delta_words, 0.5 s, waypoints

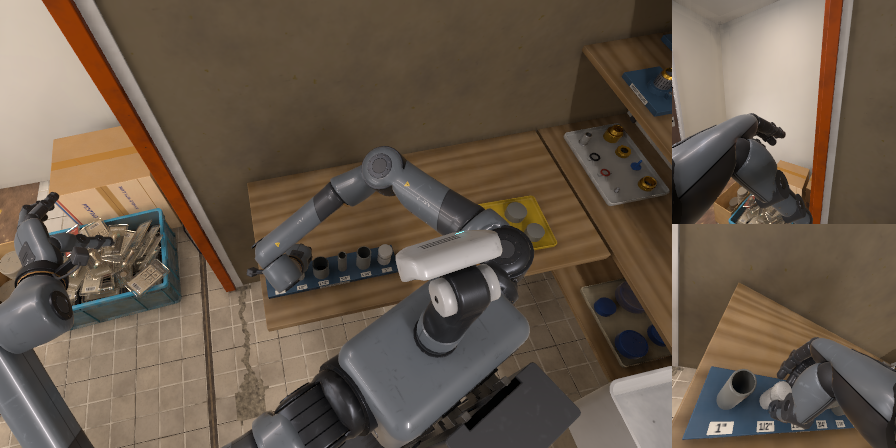R -134 1127 524, 0 100 0, 24 0 97, 31, tips 17 23 123, 26 71 125, 6 70 125, -13 40 65. L -463 637 386, 13 67 73, 81 36 -47, 96, tips 17 13 122, 29 -106 123, 6 -107 125, -18 -107 121. Camera 1208, -2 86 51, 100 2 0

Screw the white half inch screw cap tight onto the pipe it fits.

R right 2 down 2 near 2 ccw 67 close 1t500501500i500499499m500500500r500500500 L left 1
